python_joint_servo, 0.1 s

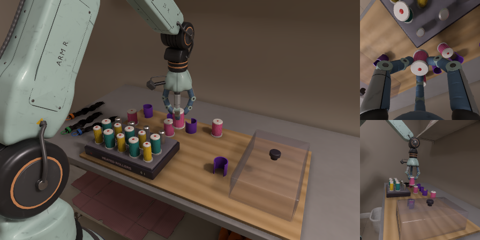R joints 12 22 101 2 49 -28, 472 -98 162, 0 0 -100, 96 27 0, 32, tips 0 -24 146, 20 12 146, -21 12 146. Torso joints 277. Base. Camera -234 -344 578, 81 27 -51, 32 -95 0
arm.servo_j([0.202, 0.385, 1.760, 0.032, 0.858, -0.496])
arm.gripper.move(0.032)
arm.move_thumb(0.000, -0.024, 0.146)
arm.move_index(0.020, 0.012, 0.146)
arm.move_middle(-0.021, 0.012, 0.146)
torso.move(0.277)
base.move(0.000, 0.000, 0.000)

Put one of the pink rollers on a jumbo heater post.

arm.servo_j([0.074, 0.348, 1.797, 0.017, 0.860, -0.359])
arm.gripper.move(0.017)
arm.move_thumb(0.000, -0.017, 0.143)
arm.move_index(0.013, 0.007, 0.143)
arm.move_middle(-0.014, 0.007, 0.143)
